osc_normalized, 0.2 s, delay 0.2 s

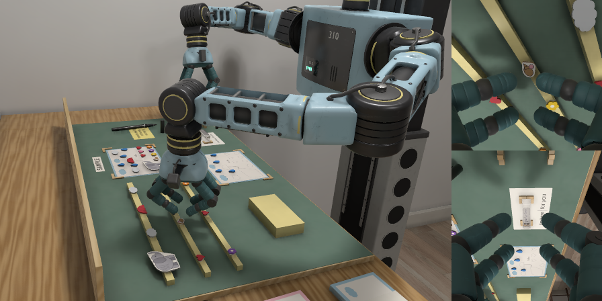R 337 -278 132, 0 26 -97, -100 0 0, 28, tips 19 -22 131, 19 22 131, -19 22 131, -19 -22 131. L 525 194 36, -3 -6 -100, 87 -49 0, 14, tips 19 15 110, 19 -16 109, -19 -15 109, -19 15 109. Base. Camera 737 875 451, -36 -85 -37, -93 37 5

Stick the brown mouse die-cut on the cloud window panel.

[0.000, 0.000, 0.000, 0.000, 0.000, 0.000, 0.50, 0.000, 0.000, 0.000, 0.000, 0.000, 0.000, 0.000, 0.000, 0.000, 0.000, 0.000, 0.000, 0.000, -0.003, -0.054, 0.000, 0.000, 0.000, 0.74, 0.000, 0.000, 0.000, 0.000, 0.000, 0.000, 0.000, 0.000, 0.000, 0.000, 0.000, 0.000, 0.000, 0.000, 0.000]
